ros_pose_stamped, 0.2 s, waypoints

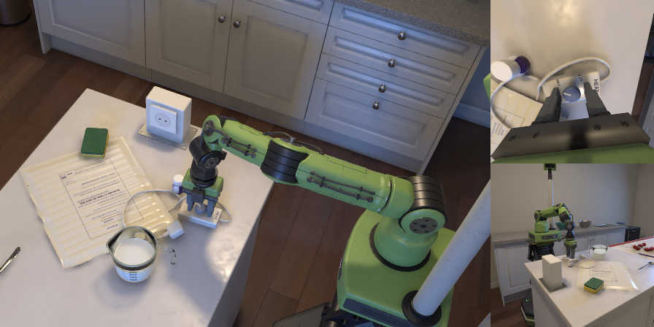R 529 27 39, 0 0 -100, -100 -7 0, 44. Camera 206 953 1368, 15 -64 -75, -93 -35 11
pose: {position: {x: 0.5291, y: 0.0265, z: 0.0388}, orientation: {x: 0.730, y: -0.684, z: -0.001, w: 0.001}}
gripper: {position: 0.0443}

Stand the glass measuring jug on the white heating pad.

pose: {position: {x: 0.5292, y: 0.0272, z: 0.0555}, orientation: {x: 0.730, y: -0.684, z: 0.000, w: 0.000}}
